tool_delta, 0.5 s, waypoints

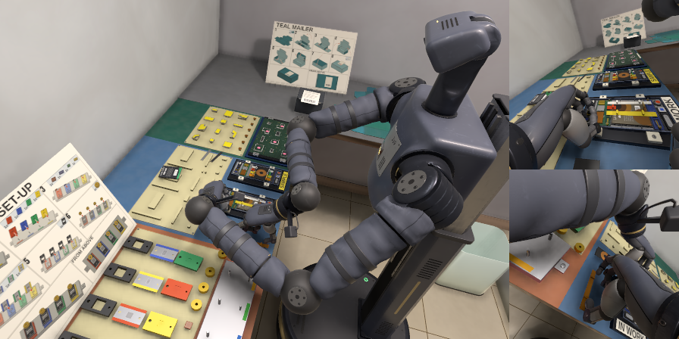R 80 781 609, -2 100 0, -98 -2 21, 34, tips 15 13 111, 16 81 112, 6 44 72, -10 41 62, -21 39 57. L -5 780 748, 39 86 33, 21 26 -94, 0, tips 19 -41 105, 20 -53 108, 7 -44 68, -10 -41 60, -22 -40 55. Base. Camera 790, 7 65 76, 99 -10 0

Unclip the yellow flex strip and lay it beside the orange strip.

R497502486500500500501t500500500i499500500m500500501r500499503l500500503 L498502507500501500500t499501501i500502499m500500500r500500499l500500500 B500500500
